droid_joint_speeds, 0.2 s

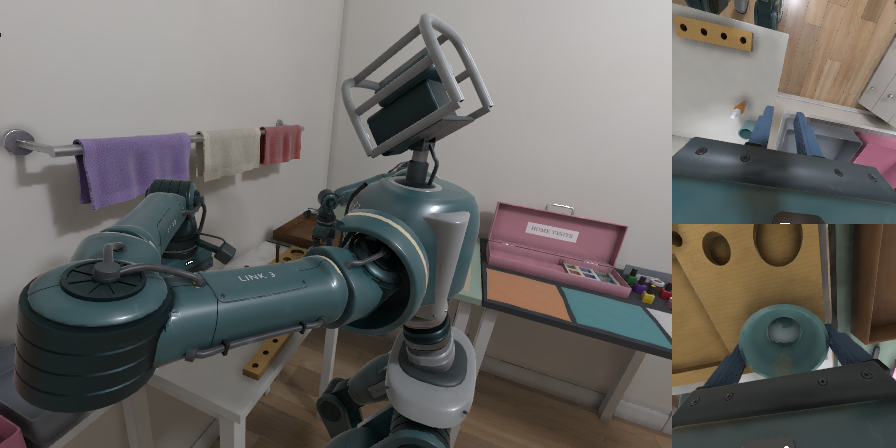R joints 102 80 -121 119 -98 72 -141, 353 -367 51, 1 0 -100, 1 -100 0, 103. L joints 121 68 -112 127 -77 89 -124, 350 270 206, 1 0 -100, 0 100 0, 30. Torso joints 356. Base. Camera -52 633 586, 32 -88 -36, -92 -38 10

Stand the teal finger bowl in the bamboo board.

[0.00, 0.00, 0.00, 0.00, 0.00, 0.00, 0.00, 0.10, 0.00, 0.00, 0.00, 0.00, 0.00, 0.00, 0.00, 0.73, 0.000, 0.000, 0.000, 0.00]
